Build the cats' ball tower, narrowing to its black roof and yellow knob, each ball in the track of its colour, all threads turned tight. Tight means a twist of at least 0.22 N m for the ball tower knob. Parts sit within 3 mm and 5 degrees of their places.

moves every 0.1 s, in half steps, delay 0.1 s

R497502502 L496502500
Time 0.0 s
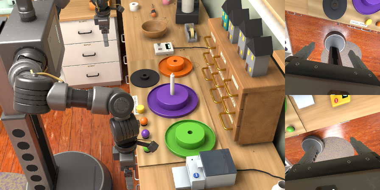C540 R474735434500600500506500400110e410647436 L444717619500600500505500400110e437630679

B505500496
B516500487
L499502498 B526500479
B526499479
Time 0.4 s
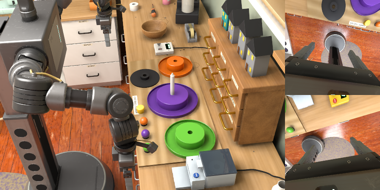C540 R475734430500600500503500400110e412647434 L450717617500600500502500400110e446630677

B515500488
hold
hold
hold
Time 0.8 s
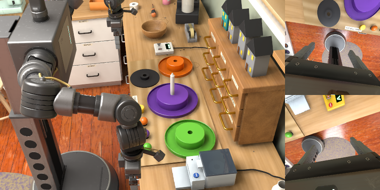C540 R477736427500600500501500400110e412647433 L456717614499600500500500400110e452630675

hold
hold
hold
hold
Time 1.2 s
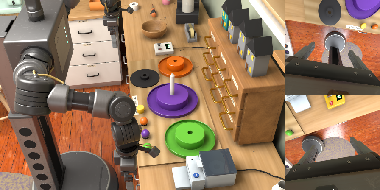C540 R477735428500600500501500400110e413647433 L456717615499600500500500400110e452630675

hold
hold
hold
R499502503 L498504501
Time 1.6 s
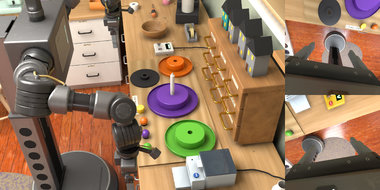C540 R476735428500600500501500400110e412647433 L455717615500600500500500400110e452630675

R499506498 L502504499
R489506493
R474504487499502498500
R462504483499504498500
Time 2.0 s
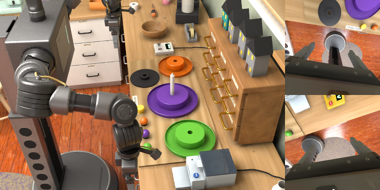C540 R475736427500600500500500400110e411648432 L456717615499600500500500400110e452630675

R455508478499506498500
R449516476501508497500e483508491
R443524478501508497500
R436532482501506497500
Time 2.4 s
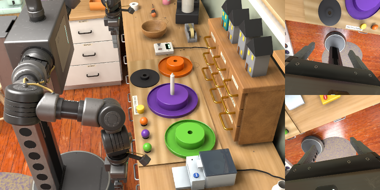C540 R466739423502600500496500400110e401652428 L456717615500600500500500400110e452630675

R432540491503504498500e468532481
R432550502505502497500e469534483
R439556519506500499500e475538485
R449562536508496498500e485546486
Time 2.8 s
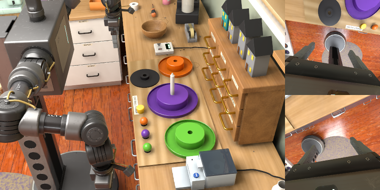C540 R455749424504600503495504400110e390662423 L455717615500600500500500400110e452630675

R460568551509492495500e489560485
R473568564508488493500e495582484
R483566579509484492500e505602485
R497560587509480492500e521614488
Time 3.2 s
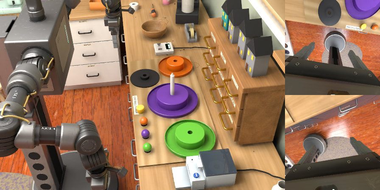C540 R451762437507599510502510401110e386672420 L455717615500600500500500400110e452630675

R511554598507476489500e533630493
R522544603506474487500e543638498
R527530602505472485500e550628506
R534518603504470484500e564616514
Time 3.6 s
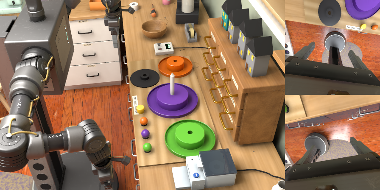C540 R456770456513598516520514403110e390689420 L455717615500600500500500400110e452630675

R532510599503470485500e574594520
R529506585502474487500e569572520
R527500574501476486500e566558522
R520496562500480488500e560544520
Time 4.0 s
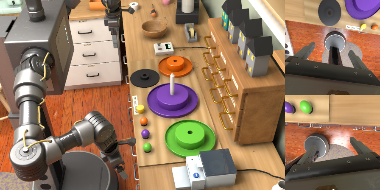C540 R463771475519596520540512409110e400701422 L455717615500600500500500400110e452630675

R515496549500484488500e553534520
R509496536499488491500e545528518
R507498524500492496500e539522515
R502500511501496497500e528516512
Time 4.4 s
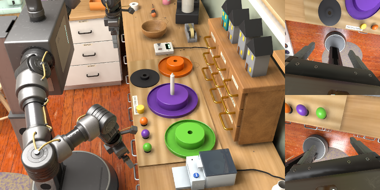C540 R466770483523595522548509413110e406704424 L455717615500600500500500400110e452630675

hold
hold
hold
hold
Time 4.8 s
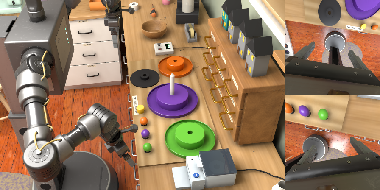C540 R466770483523595522549509413110e406704424 L455717615500600500500500400110e452630675

hold
R495502499
hold
hold
hold
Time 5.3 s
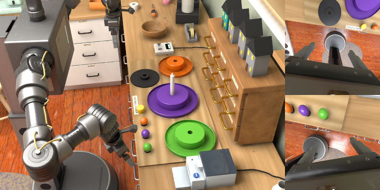C540 R466770483523595522549509413110e405704424 L455717615500600500500500400110e452630675

hold
R500502504498498501460 L501506502500496500500
R504502511497494502460e545520518 L510512506500492500500
R513500530494486506460e574522529 L531524514500480500500
R521498548492478507462e605508541 L551536524500470500500e519532512
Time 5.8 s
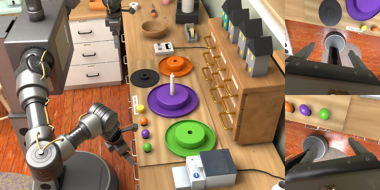C540 R467770486520596522553508415086e411705426 L458719616500600500506500400110e453632676

R531496565489472509500e629486555 L566548534500464500500e517532513
R535496572485468511500e640464567 L573554538499460498500e520540514
R539494579483462510500e648452583 L581558541499454498500
R542492589480456509500e652446606 L590564543499448498500
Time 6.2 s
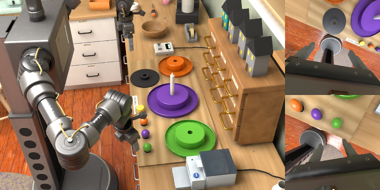C540 R474769499509598517569506428063e435699436 L473729623499600500533500406110e456639680

R547490593478456510500e646436624 L597568548501444497500
R544492588479458508500e628430629 L601572550502444499500
R535496572482464506500e595440616 L601572550500442500500
R524504553488474503500e565456592 L599570547499442498500
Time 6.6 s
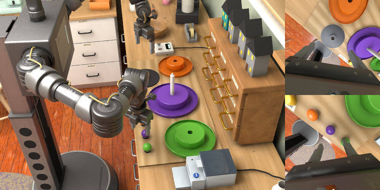C540 R483768517500600504587501451063e459686459 L494743633498600500567501426110e461651682

R514510531491484501500e542476568 L598568545501444497500
R504514514496492500500e524490542 L598570545501444497500
R500512504e512498521 L597568543501446497500
R498508501 L591566542501448497500
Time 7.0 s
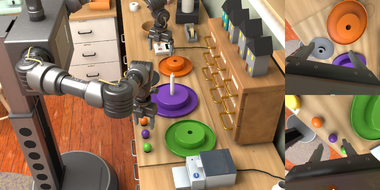C540 R486770521500600499591500458063e464682467 L514757643499600500590501456110e467663679

L577560536501454497500
L557552527501464497500
L535540517501476497500
L516528507499488498500
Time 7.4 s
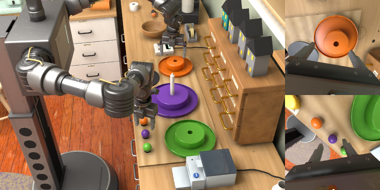C540 R486770521500600500591500458063e464682467 L527768649499600500598501481110e472673673

L502518499
hold
hold
hold
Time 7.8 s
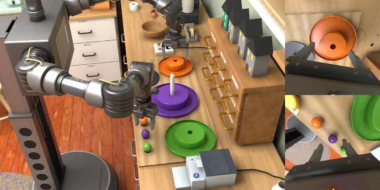C540 R486770521500600500591500457063e464682467 L528770649500600500598500482110e472675672

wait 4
L491502501
hold
hold
hold
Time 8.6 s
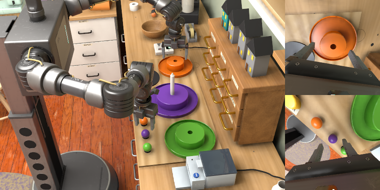C540 R486770521500600500591500457063e464682467 L528770649500600500598500482110e472675672

R497510499
R497520499e508502514
R496538498500498500500e509508516
R498546497e509520516
R496552498e510534513
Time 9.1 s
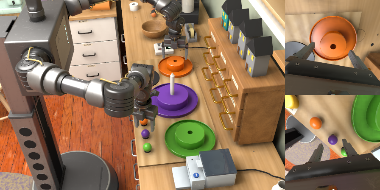C540 R486775521500600500591500458063e465683468 L528770649500600500598500482110e472675672

R497546499e509532516
R496536498
R497522499502500499471
hold
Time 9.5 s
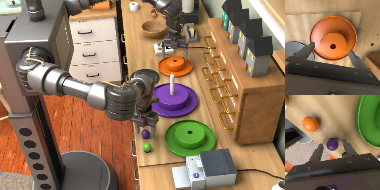C540 R486783521499600500591500458063e465688469 L528770649500600500598500482110e472675672

hold
hold
hold
hold
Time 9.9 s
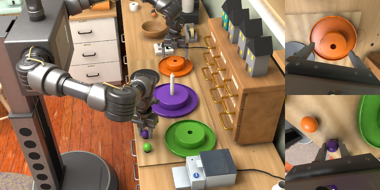C540 R486784521500600501591500458037e465688468 L528770649500600500598500482110e472675672

hold
R497492499
R498480501
R506462515
R515450533e520458542
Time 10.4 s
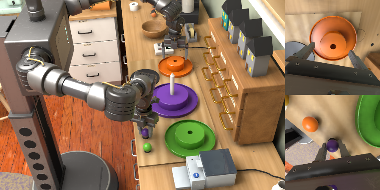C540 R487780522500600501591500458037e465685469 L528770649500600500598500482110e472675672

R531448558e531448574
R546454580e537460596
R557464599e539478616 L494502501500498500500
R561478606
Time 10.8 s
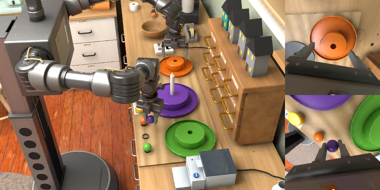C540 R496770536499600500591501458037e471676484 L528770649500600500598500483110e472675672

R558486600499500498500
R551492588
R535502565
R522514543
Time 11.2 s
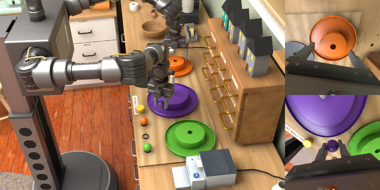C540 R507768554500600500591500458037e476676504 L528770649500600500599500483110e472675672

R508520518
R500522504
hold
hold
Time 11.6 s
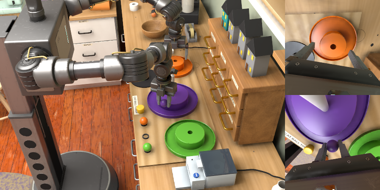C540 R509772557500600500591500458037e476679508 L528770649500600500599500483110e472675672

L493500500
hold
hold
hold
R496510498
